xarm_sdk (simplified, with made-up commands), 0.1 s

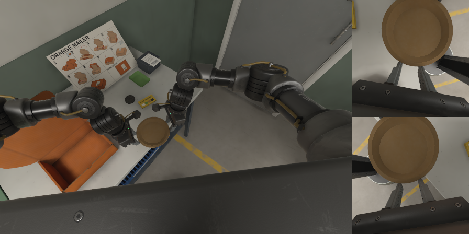R 449 -21 138, -7 24 -97, 96 28 0, 39. L 401 141 138, 7 -24 -97, -96 -29 0, 40. Base. Head -7 60. Camera 116 -8 791, 49 -6 -87, -12 -99 0
right.set_servo_cartesian([449.1, -21.1, 137.8, 179.9, -14.4, 106.2])
right.set_gripper_position(300)
left.set_servo_cartesian([401.4, 140.7, 138.0, 180.0, -14.4, -73.2])
left.set_gripper_position(306)
base.move(0.0, 0.0, 0.0)
head.move(-6.9, 60.1)

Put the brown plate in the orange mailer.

right.set_servo_cartesian([448.6, -17.4, 138.4, 179.8, -15.0, 106.6])
left.set_servo_cartesian([402.8, 137.6, 138.9, 179.9, -15.0, -73.5])
base.move(0.9, 0.0, 0.4)
head.move(-7.0, 60.1)
